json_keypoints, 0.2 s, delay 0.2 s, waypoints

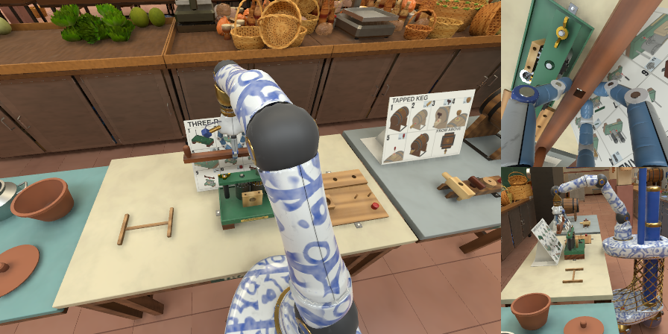R 531 155 244, -3 0 -100, 100 8 -3, 28, tips 0 -27 147, 15 12 145, -15 13 145. Base. Head -5 48. Camera 19 144 722, 67 -6 -74, -9 -100 0
{"arm": {"points": [534.1, 155.3, 363.7, 507.3, 153.4, 244.3, 554.7, 157.0, 243.1], "thumb": [0.0, -26.5, 147.2], "index": [14.9, 12.5, 145.1], "middle": [-14.8, 12.6, 144.7]}, "base": [0.0, 0.0, 0.000], "head": [-0.089, 0.837]}

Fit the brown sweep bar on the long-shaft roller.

{"arm": {"points": [507.0, 76.4, 395.2, 485.7, 74.4, 276.0, 518.6, 76.9, 274.6], "thumb": [0.0, -14.0, 142.5], "index": [9.3, 4.7, 141.6], "middle": [-10.0, 5.9, 141.7]}, "base": [-0.1, 0.1, 0.000], "head": [-0.099, 0.838]}
